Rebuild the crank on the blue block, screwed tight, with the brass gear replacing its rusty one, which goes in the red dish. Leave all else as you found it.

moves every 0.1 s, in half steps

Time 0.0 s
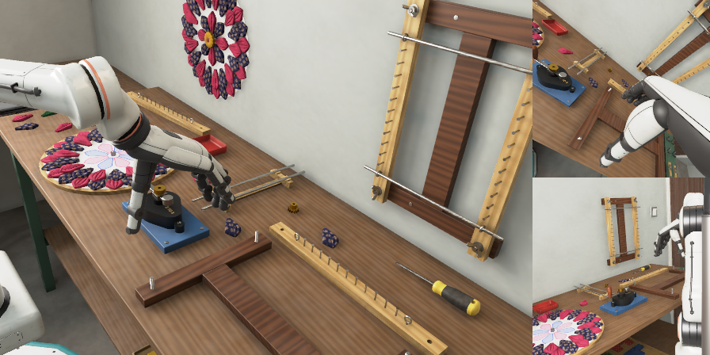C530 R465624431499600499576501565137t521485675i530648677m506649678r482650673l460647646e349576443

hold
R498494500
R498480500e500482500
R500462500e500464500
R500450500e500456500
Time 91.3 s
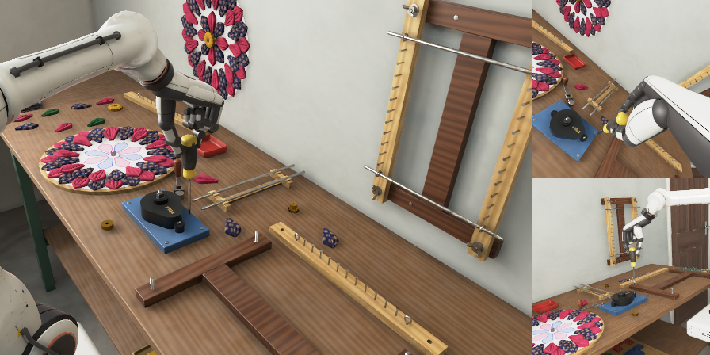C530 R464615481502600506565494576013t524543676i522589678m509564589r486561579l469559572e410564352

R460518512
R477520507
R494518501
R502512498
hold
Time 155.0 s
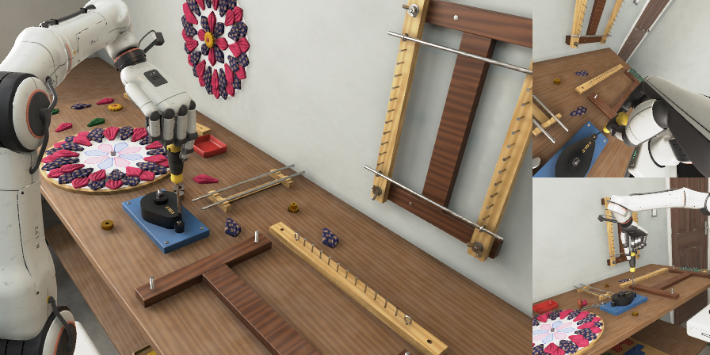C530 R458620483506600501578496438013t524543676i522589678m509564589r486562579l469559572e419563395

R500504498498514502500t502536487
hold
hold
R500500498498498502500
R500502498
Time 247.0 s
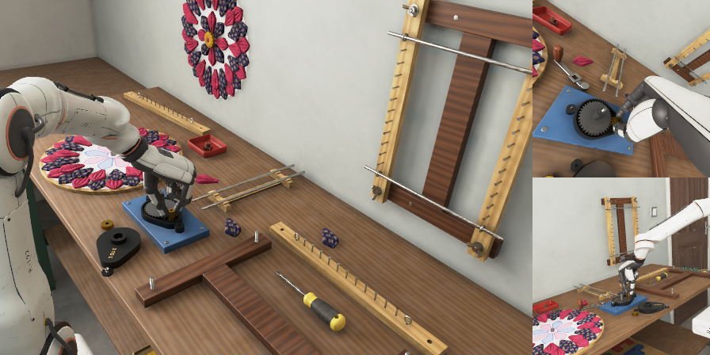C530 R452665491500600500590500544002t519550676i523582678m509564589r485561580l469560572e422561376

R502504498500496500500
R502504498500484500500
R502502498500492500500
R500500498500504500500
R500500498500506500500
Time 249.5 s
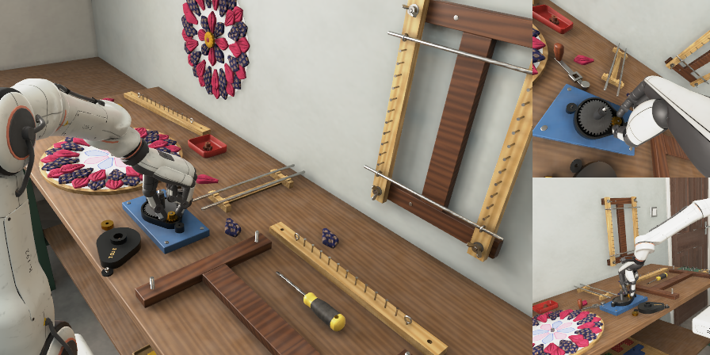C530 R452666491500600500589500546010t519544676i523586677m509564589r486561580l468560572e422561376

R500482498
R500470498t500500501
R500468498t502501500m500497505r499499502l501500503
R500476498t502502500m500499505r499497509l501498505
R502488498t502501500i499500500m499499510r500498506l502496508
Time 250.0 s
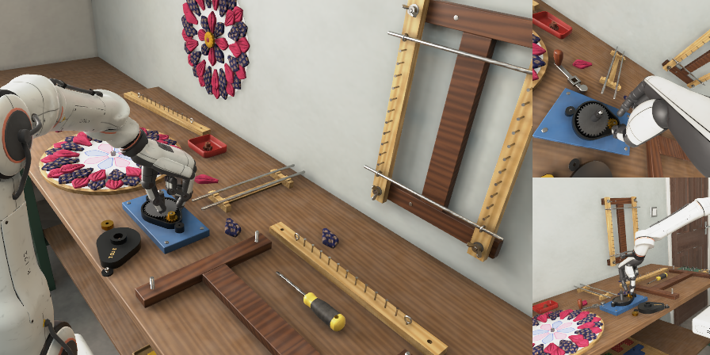C530 R452660491500600500589500545012t520543676i523589678m509562593r486559583l468559575e422561374

Ri499500500m499500506l501498505
Rr500500503
R500498498m500500503l501500502
Rr500500503l501500502
Rm500500503r500500503l500500502
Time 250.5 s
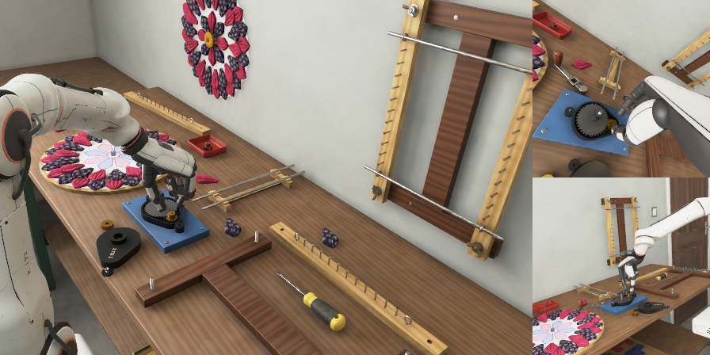C530 R452660491500600500589500545011t521543676i522589678m509562601r486558590l470557582e422561374

R495498495500504500500t500493500i499507500m500500503r500500503l500500502
R488498488500508500500t500488500i499512500m500500503
R479498481500510500500t501484500i500516500m500500503r500499502l501499501
R475498478500512500500t501483500i500517500l501499501
R475500476500514500500t500483500i500517500
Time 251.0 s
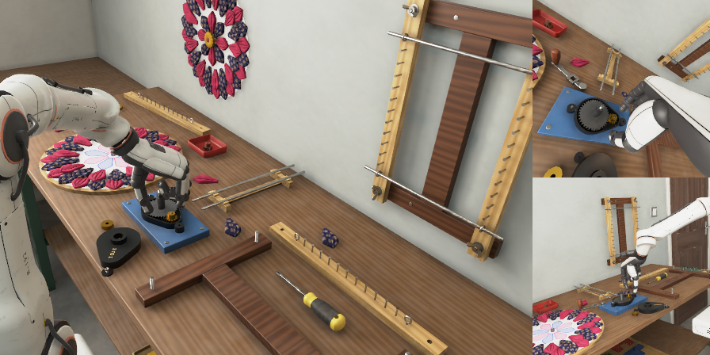C530 R448660488500600500592500539038t521526676i522607678m509562605r486557594l470556584e421561372

R473502476500514500500t500483500i500517500
R473500478498512500500t500483500i500517500
R473498478498512502500t500483500i500516500
R475500478500514502500
R475500476500514500500
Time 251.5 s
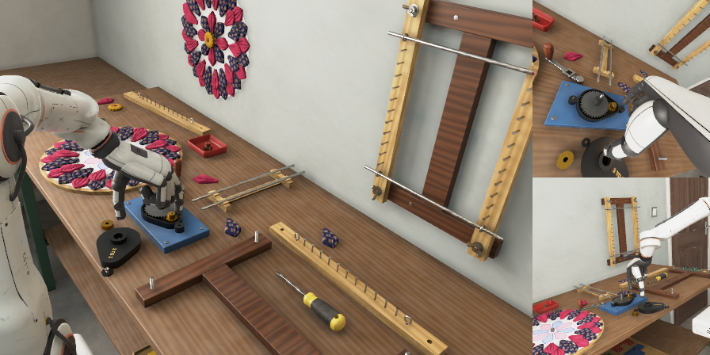C530 R440660482500600501597499526078t521499677i521634678m509562606r486557594l470556585e421561371

R473502478498512500500
R473504478498512502500
R475506478498514502500
R475506478498514502500
R475508478498512502500
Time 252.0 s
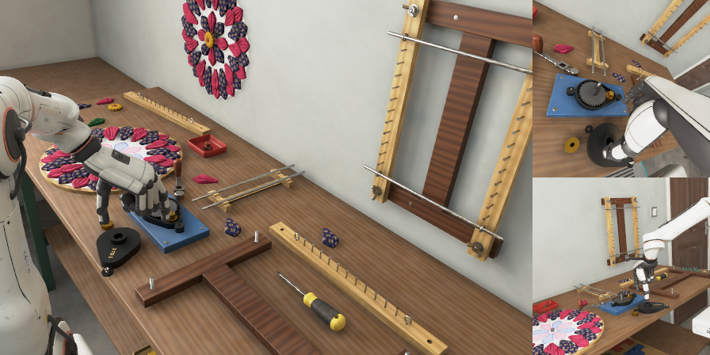C530 R434661477501600501599499515080t521498676i521635678m509562606r486557594l470556585e420561371

R475508478500512502500
R477508478500512500500
R479506481498510500500
R482506483498510502500
R486504486500508502500
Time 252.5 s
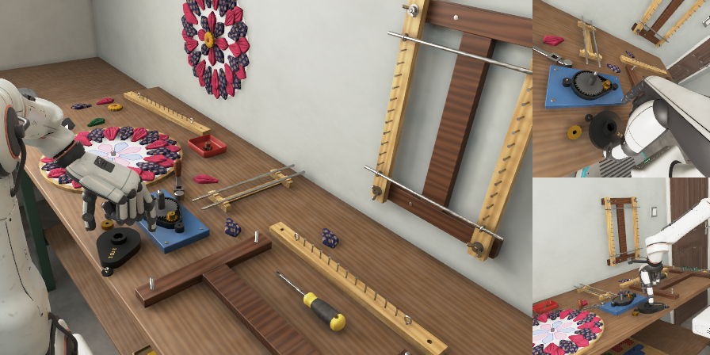C530 R427663471501600500600499503080t521498676i521635678m509562606r486557594l470556585e420561372

R492502489500506502500
R495500493
R496500497
hold
hold
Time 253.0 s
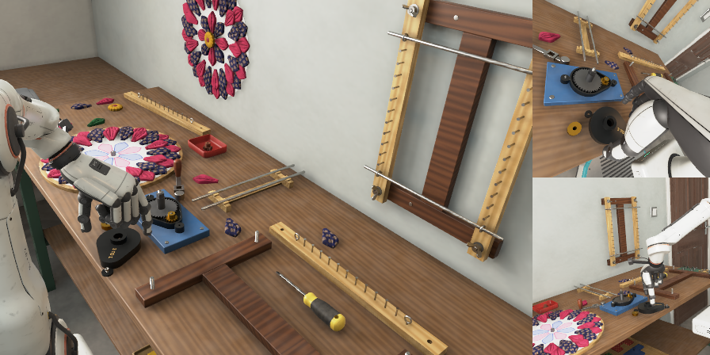C530 R425664470500600500600500500080t521498676i521635678m509562606r486557594l470556585e420561372

hold
R500514502
R497530504
R496536501
R498534500500502500500
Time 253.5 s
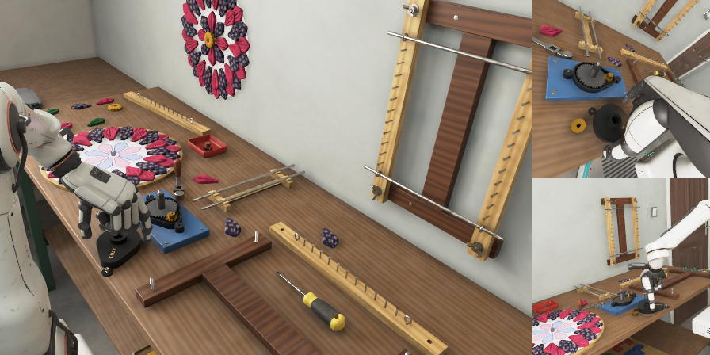C530 R424670471500600500600500500080t521498676i521635678m509562606r486557594l470556585e419561376

R500530500
R502526498
R502514498
hold
hold
R500498498
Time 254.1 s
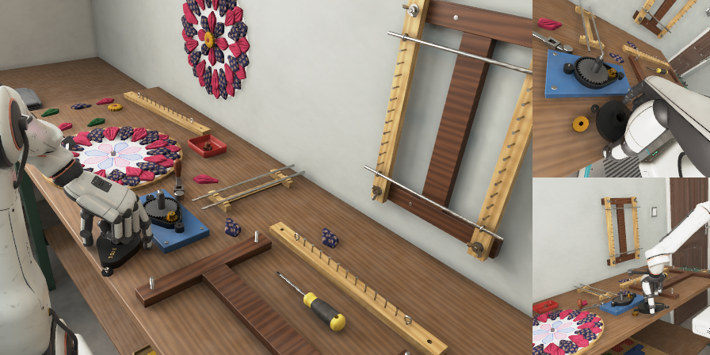C530 R424675471500600500600500499079t521498676i521635678m509562606r486557594l470556585e418562379

Rt500504500i500497500
Rt500506500i500495500
Rt500506500i500495500
Rt500506500i500495500
Rt500506500i500495500
Rt500505500i500495500
Rt500505500i500495500
Rt500501500i500499500
Rt501515500i501485500m500500498r500500498l500500498
Rt502531498i502470498m500499495r500500496l501500496
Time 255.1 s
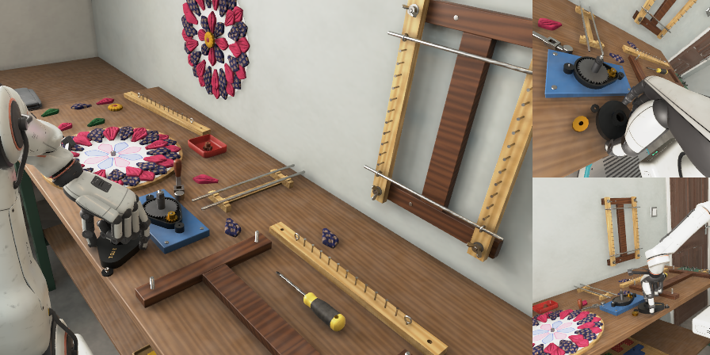C530 R424675471500600500600500499062t521509676i522624678m509562604r486557592l470556583e418562378

Rt502543495i503458495r500500496
Rm500500495r500500496l501501496
Rt502543494i503457494m500500495r500500496l501501496
Ri504457494m500500496r500501496
R500498498m500500496r500501496l500501497
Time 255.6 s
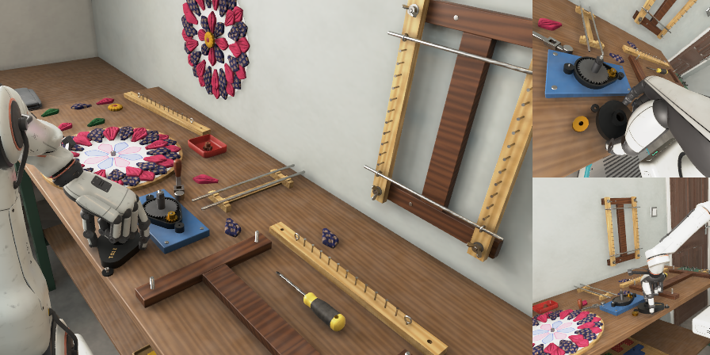C530 R424675471500600500600500499060t521511677i521623678m509561596r486557586l470557577e418562378

R500490498m500500496r500501496l500501497
R502480498m500500496r499501496l500501497
R502468500m500501496r499501497l500501497
R500462500
R502456500500498500500m500502498r500502498l500501498
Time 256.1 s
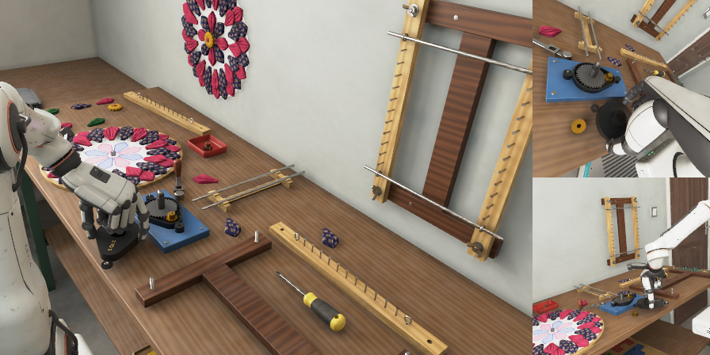C530 R424668471500600500600500499061t521511677i522623678m509562590r486558581l469559573e418561376

R504454503500496500500
R512456514500490500500
R518462525500482500500t503543494m500501499r499502499
R523462532500478500500
R523464532500478498500
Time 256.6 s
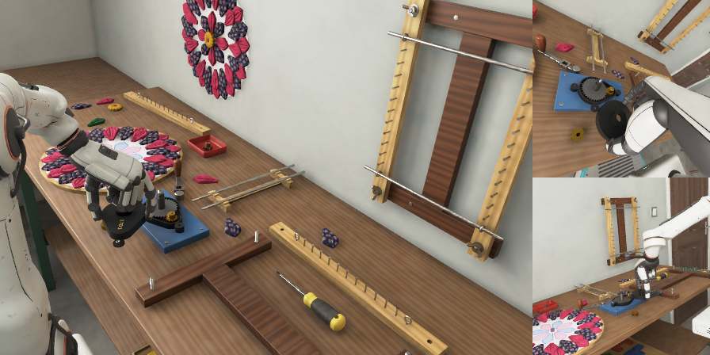C530 R428657477500600499599500513062t521511677i522623678m509564589r485561579l469559572e420561372

R523466534502476498500
R525466534502476500500
R525466534502476500500
R525468534502476500500
R523480534502478498500
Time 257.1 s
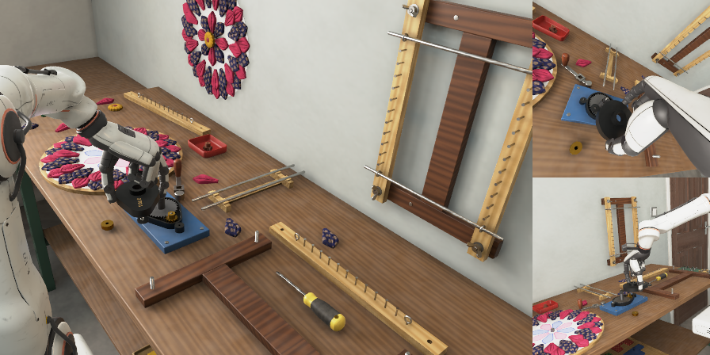C530 R434650485500600499594501533062t521511677i522623678m509564589r485561579l469559572e421561371

R523490534502478498500
R523498534502478500500
R525498532504476501500
R523498532504476501500
R523500532502478500500
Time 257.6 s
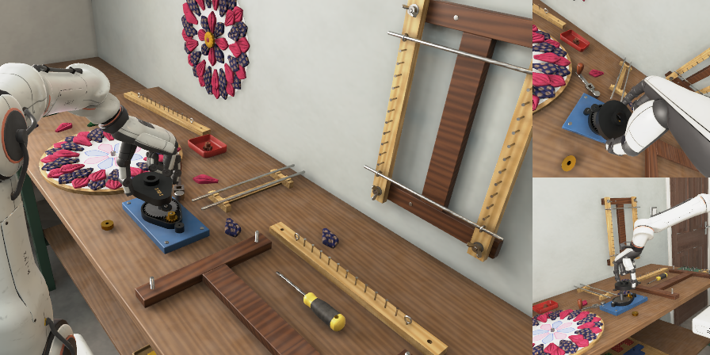C530 R440649495500600499584501554062t521511677i522623678m509564589r485561579l469559572e421561373

R522504532502480498500
R518510527502482498500
R512516514502490500500
R504522503t504543494i503457494
R501520496
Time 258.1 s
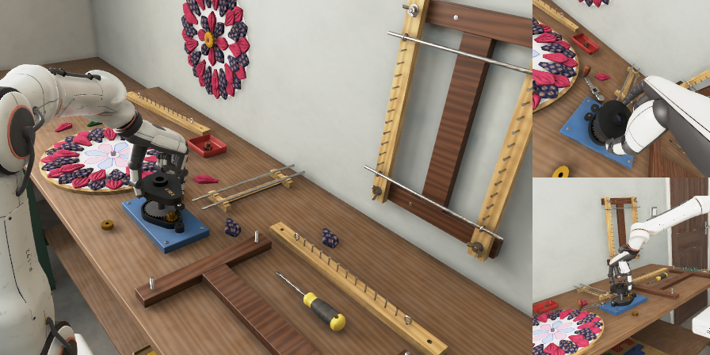C530 R444653501500600499577501564062t521511677i522623678m509564589r485561579l469559572e421561376

R499514496
R500506498
R500502498
R500500498
hold
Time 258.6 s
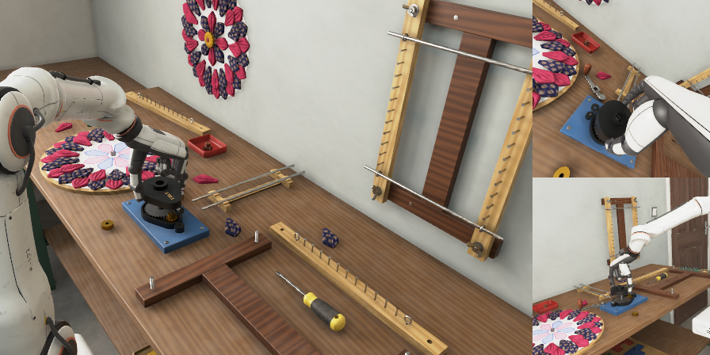C530 R444656501500600500577500564062t522510677i521623678m509564589r485561579l469559572e421561377

hold
hold
R501504494498498500500
R499510492496498497500
R501510494
R500506498
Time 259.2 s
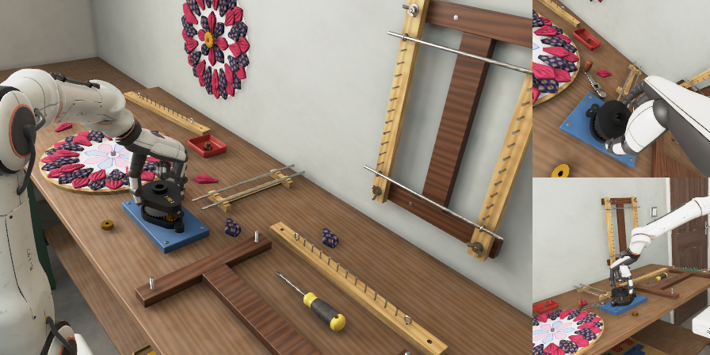C530 R444658500501600498577500564062t522510677i521623678m509564589r485561579l469559572e421561377

hold
hold
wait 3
R500498500
R500502500498500500500
R500504498
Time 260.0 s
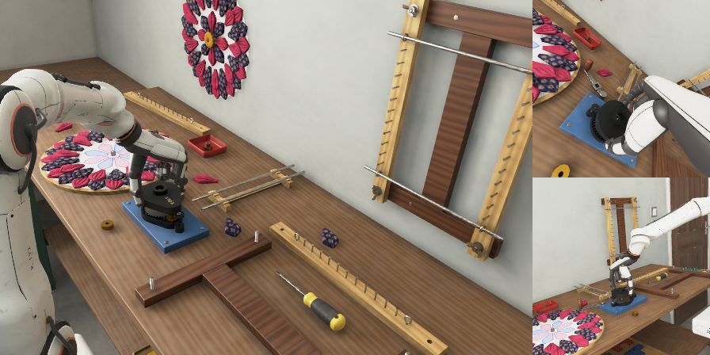C530 R444659500501600497577501564062t522510677i521623678m509564589r485561579l469559572e421562378

R500506498
R500504498
R500502498t502543494
hold
hold
hold
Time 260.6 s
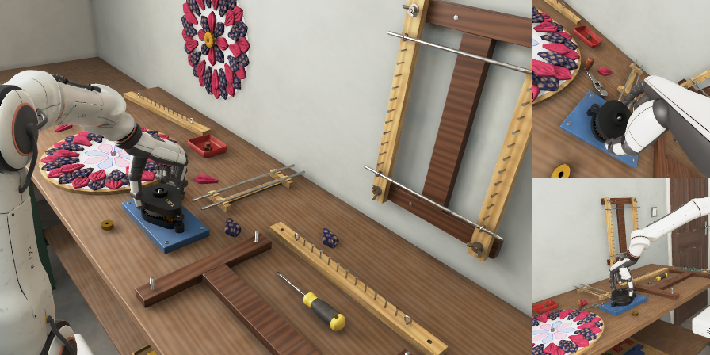C530 R444661500501600497577501564062t522510677i521623678m509564589r485561579l469559572e421562379

R502504498
R502508498
R502508498
R502504498
R500506498
hold
R499506496
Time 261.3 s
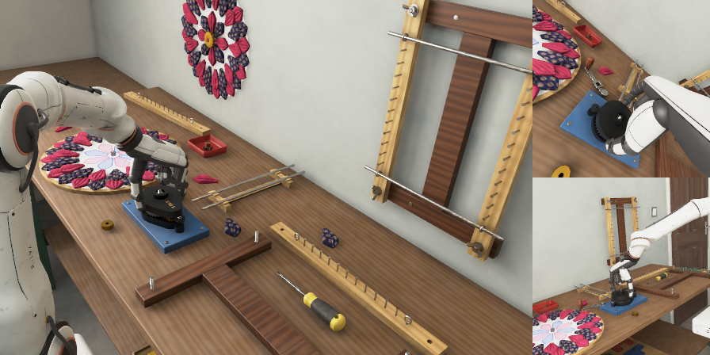C530 R444662500501600497577501564062t521510677i521623678m509564589r485561579l469559572e421562380

R499508494
R501508494
R503510496
hold
R501510496
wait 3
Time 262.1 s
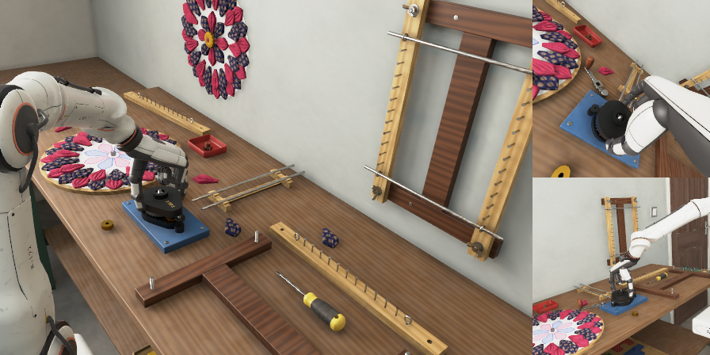C530 R444662500501600498577501564062t521510677i521623678m509564589r485561579l469559572e421562379

R501512496502502502500
R501512496503502505500
R499514496
R499516496
R499516496
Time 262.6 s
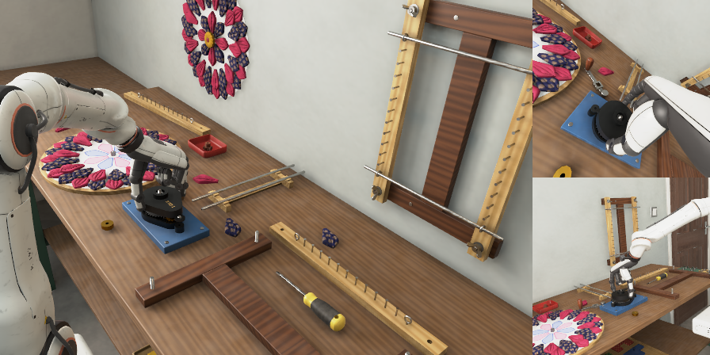C530 R444662500499600500577501564062t520511677i521623678m509564589r485561579l469559572e421562379

R499516494
hold
R501516494
R503516494
R503516496
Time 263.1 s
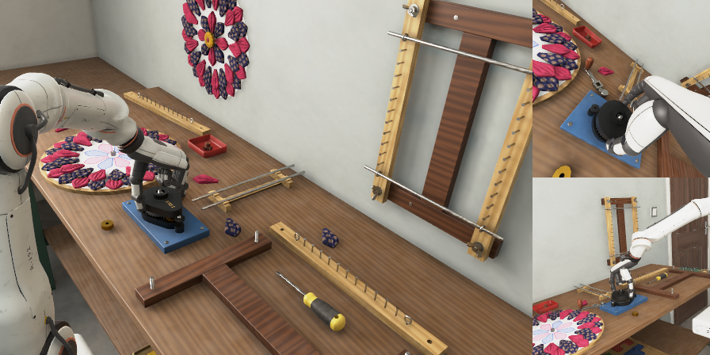C530 R444662500499600500577501564062t520511677i521623678m509564589r485561579l469559572e421562378

R500516498
R500516500
R498516500
R496518497
hold
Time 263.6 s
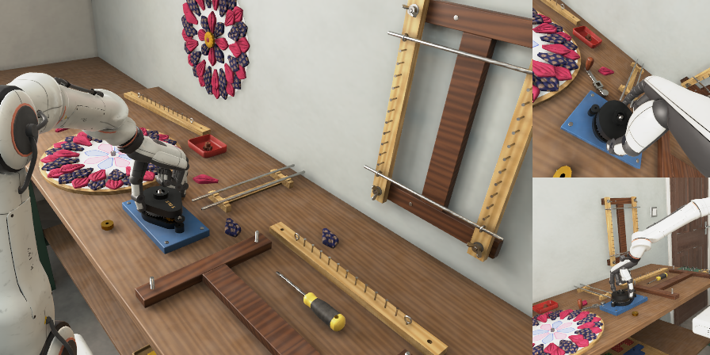C530 R444663500499600500577501564061t518511677i521623678m509564589r485561579l469559572e421562379

R499518496
hold
R501520496
hold
hold
hold
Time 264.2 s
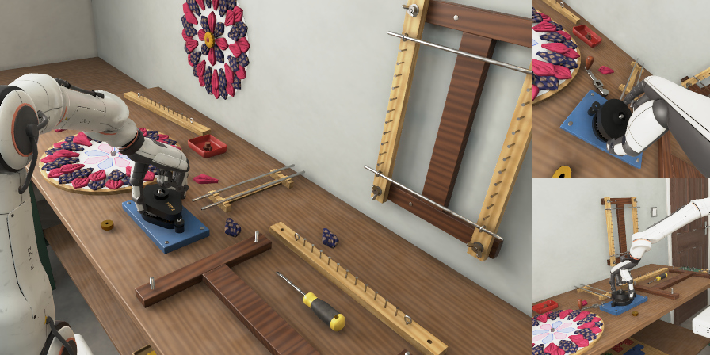C530 R444663500499600499577501564061t518511677i521622678m509564589r485561579l469559572e421562379

hold
hold
hold
hold
hold
R496516497492502487500
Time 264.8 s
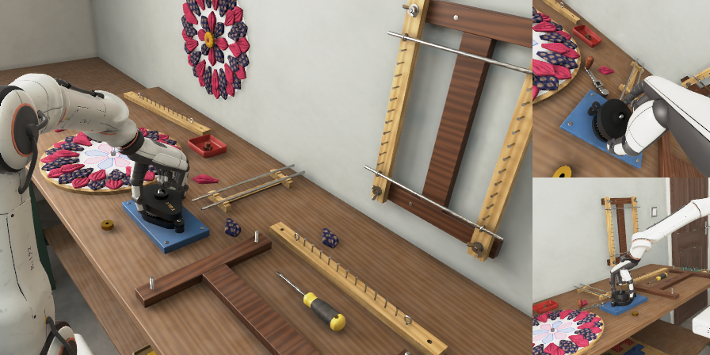C530 R444663500499600499577501564061t518511677i521622678m509564589r485561579l469559572e421562379

R494516497485502476500
R494518497489502482500
R499520494
R501520494498500498500
R503518496
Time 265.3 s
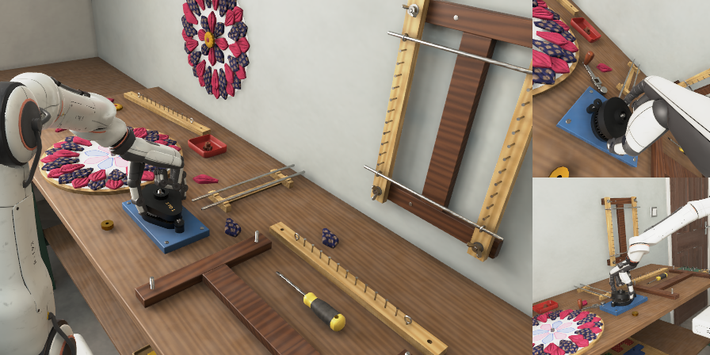C530 R445665500511599493578496563059t518513676i521621678m509564589r485561579l469559572e420562384

R502514498498500500500
R500514500
R498514500
R498514500
R496514499
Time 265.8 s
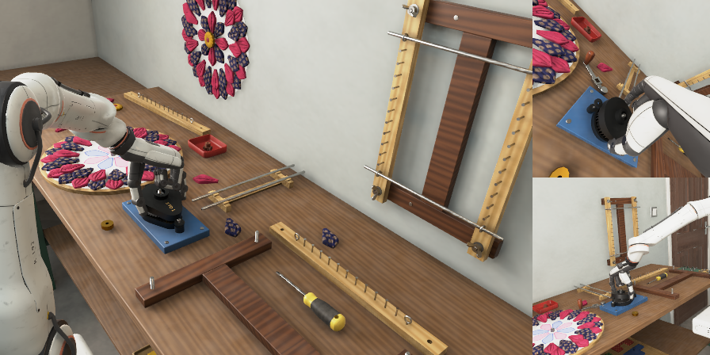C530 R444665500511599492578496563059t516513676i520621678m509564589r485561579l469559572e420563384

R496514497
R497516493
R499516494
R501516494
R503514496
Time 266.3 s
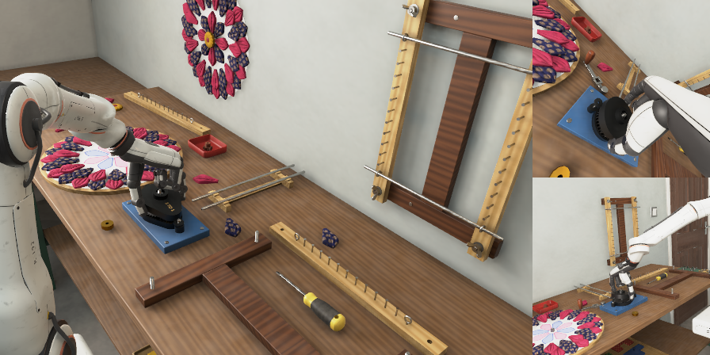C530 R444665500511599493578496563058t517513676i521621678m509564589r485561579l469559572e420563384

hold
R500506500
hold
hold
R500502502
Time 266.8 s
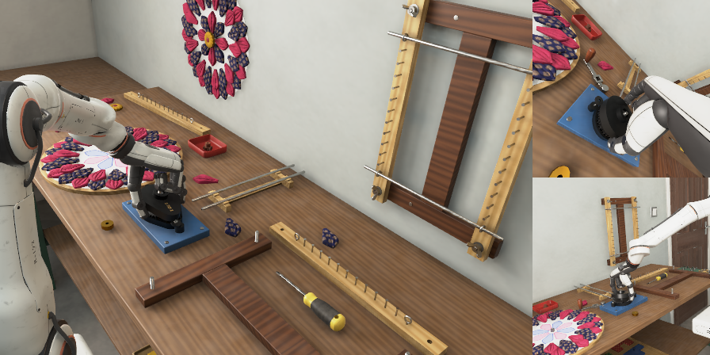C530 R444667499511599492578496563055t518515676i521618678m509564589r485561579l469559572e420563384

hold
hold
hold
Rt507537495i503464495
R500504502t503518499i501483499
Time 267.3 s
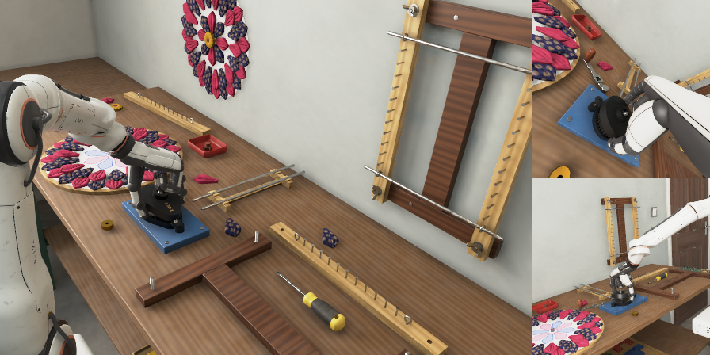C530 R444667499511599492578496563055t517515676i521618678m509564589r485561579l469559572e420563384

R500502502t499500500i501500500
Rt500499500i501501500
Rt501499500i501501500
Rt501499500i500501500
Rt501498500i500503500
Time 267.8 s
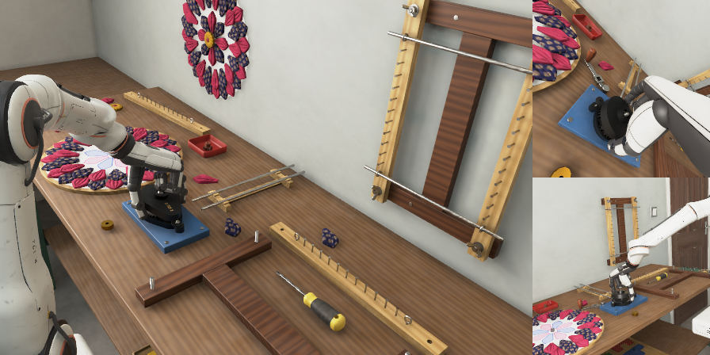C530 R444667500511599492578496563060t516511676i521621678m509564589r485561579l469559572e420563385

Rt503492500i500509500m500498507r500499502l500499502
Rt505485500i501516500m500499508r500497509l501497507
Rt505487500i501512500m500500508r501498506l500498505
Rt502494500i500504500m500500508r501496506l501498507
Rt500500501m500499507r500497505l501499506
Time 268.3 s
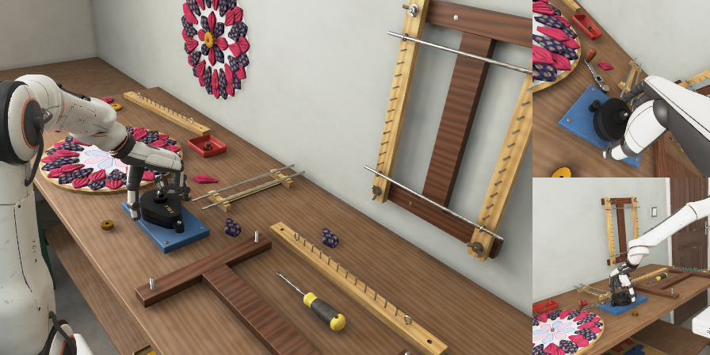C530 R444667500511599492578497563083t522496676i522637678m509563599r486557587l469556579e420563385

Rm500499506l501499506
Rt500501500r500500503l501500503
R500498498r500501502
Rr500501502
R500496498r500501502
hold
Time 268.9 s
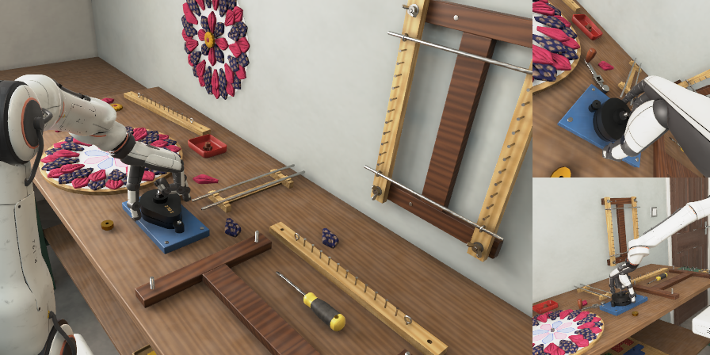C530 R444667500511599492578497563080t521497676i521636678m509562605r486556593l470556584e420563385

hold
R500494498502500502500
R500488498501500504500
R502482498501498504500
R502482498503498505500
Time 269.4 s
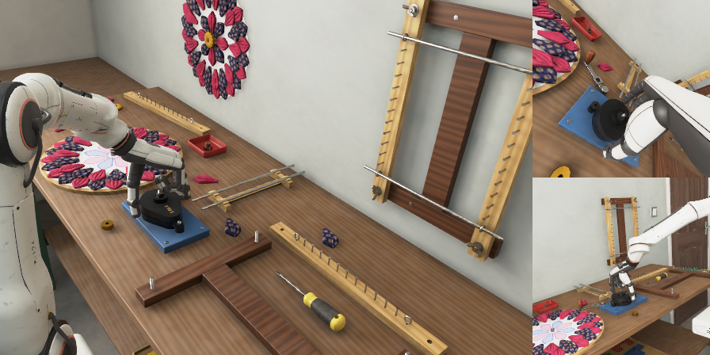C530 R444665500509599493577498563080t521497676i521636678m509562605r486557594l470556584e421562383

R502484498503498507500
R502486498
R502488498501500504500
R500492498
hold
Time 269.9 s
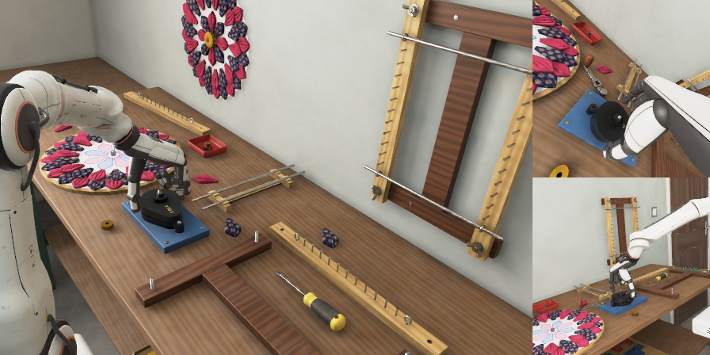C530 R444662500504600495577500564080t521497676i521636678m509562605r486557594l470556584e421562381

hold
R500500498502500500500
R500504498505502505500
R502508498509502507500
R502512498511504508500
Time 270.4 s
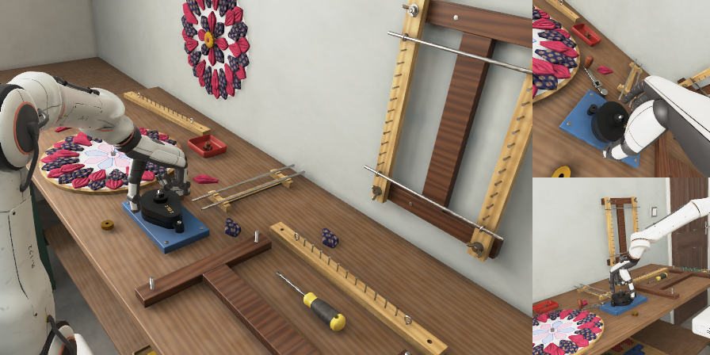C530 R444662500502600497577500563080t521497676i521636678m509562605r486557594l470556584e421562380

R500510498511504508500
R500504498
hold
hold
Rt500506500i500496500
hold
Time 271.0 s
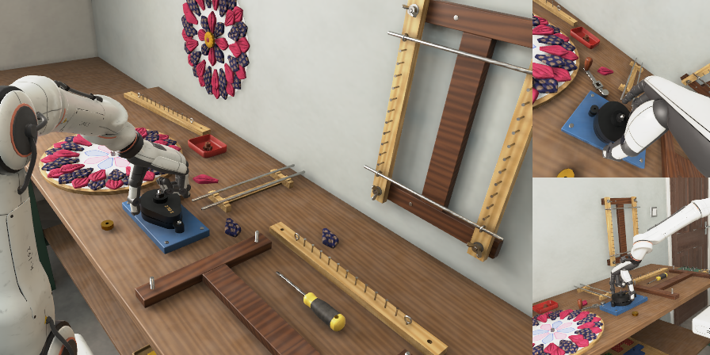C530 R444664501498600503579500562078t521499677i521634678m509562605r486557594l470556584e421562378

Rt500505500i500496500
Rt500505500i500496500
Rt500505500i500496500
Rt500505500i500496500
Rt499500500i500496500
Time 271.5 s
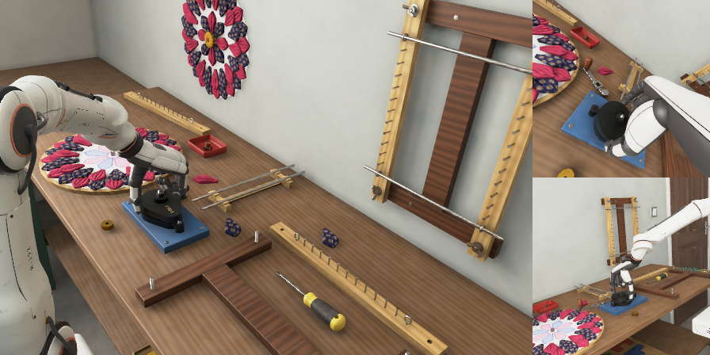C530 R444664500498600503579500562066t521507676i521627678m509562605r486557594l470556584e421562378

Rt500499500i500496500
Ri500496500
Rt500508500i500494500r500500499
Rt501524500i501479500m500500496r500501497l500500497
Rt503539497i503465497r500500496l501500496
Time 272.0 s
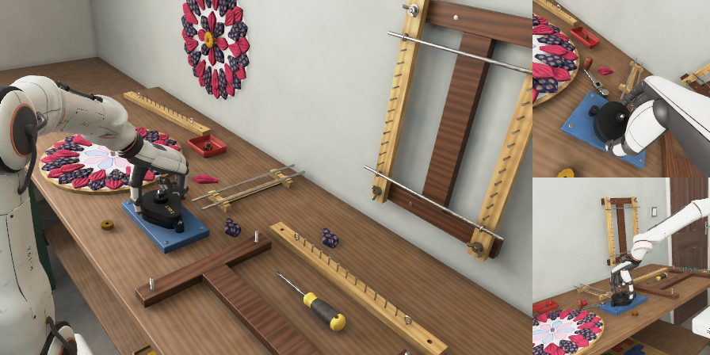C530 R444664500498600503579500562063t520508677i521623678m509562604r486557593l470556584e421562378

Rt503542495i503460495m500500495r500500496
Rt504543494i504459494m500500495r500500496l501501496
Rr500500496
Rm500500496r499501496l500501497
Ri503459494m500500496r499501496l500501497
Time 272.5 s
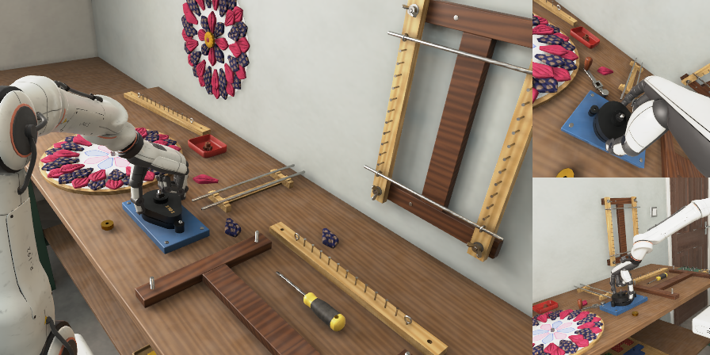C530 R444664500498600503579500562061t520510677i522622678m509562596r486557586l470557578e421562378

hold
Rm500500496r500501496l500501497
R500496500
R500494500500500500500m500501497r500502497l500501498
R502492500498498498500
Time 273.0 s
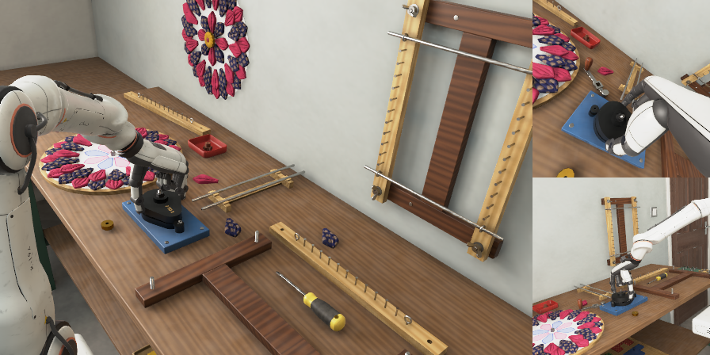C530 R444664501498600502578500562062t521510677i521622678m509563590r486559580l469559573e421562378

R502492498497496495500m500502498r499502499l500501499
R500494498497496495500
R500496498
hold
R502496498
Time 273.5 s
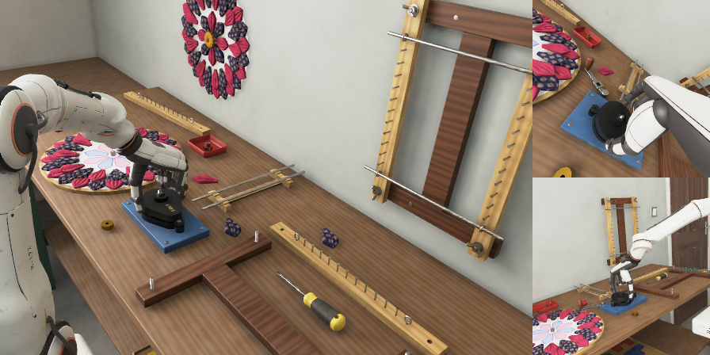C530 R444664501501600500577499564062t521510677i521622678m509564589r485560580l469560573e421562379

hold
R500496498500500498500
hold
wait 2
R500496498
R502494498500498500500
